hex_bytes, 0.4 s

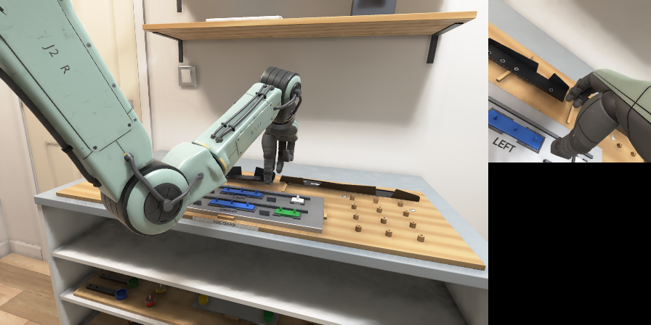R 84 227 725, -3 100 4, 30 -2 95, 79, tips 20 3 149, 31 103 150, 8 100 150, -14 48 80. Base. Camera 312, 1 27 96, 100 -3 0

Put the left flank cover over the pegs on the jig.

9A38EF81D8827E27EC9538008B28037FF7528007FF74F801800800800800800800
